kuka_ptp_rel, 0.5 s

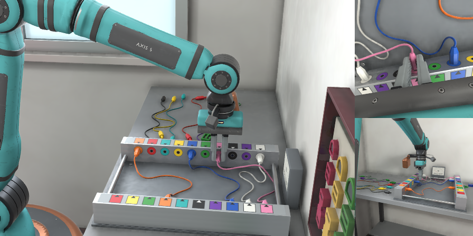R joints 2 6 104 0 69 -92, 703 -26 50, 0 -1 -100, -100 0 0, 12. Camera 712 -1120 651, -10 91 -41, 99 11 0

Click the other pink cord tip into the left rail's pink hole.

PTP_REL {A1 -0.42, A2 -0.04, A3 0.03, A4 -0.54, A5 0.06, A6 0.64}
GRIP(0.3)
